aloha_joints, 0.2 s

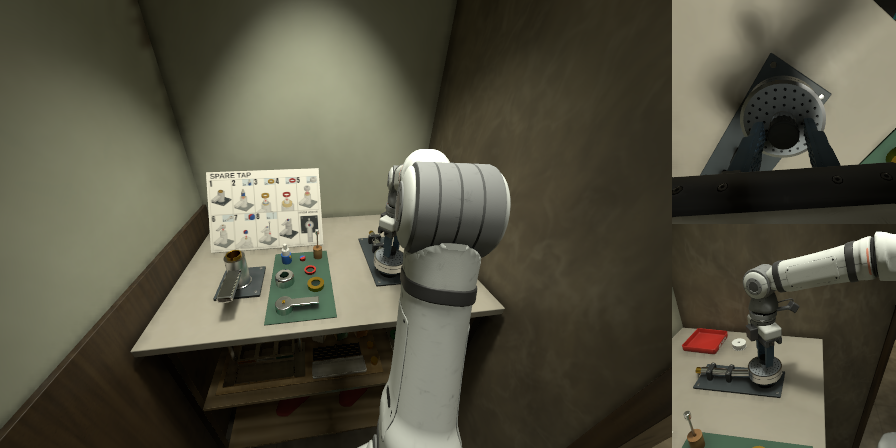R joints 29 14 95 1 71 -55, 494 -239 950, -1 2 -100, -43 90 2, 41. Torso joints 312. Base. Camera 9 119 1369, 82 -29 -49, -34 -94 0
[0.508, 0.253, 1.656, 0.012, 1.247, -0.961, 0.37, 0.312, 0.000, 0.000, 0.000]

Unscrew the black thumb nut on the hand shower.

[0.507, 0.252, 1.656, 0.010, 1.246, -0.453, 0.37, 0.312, 0.000, 0.000, 0.000]
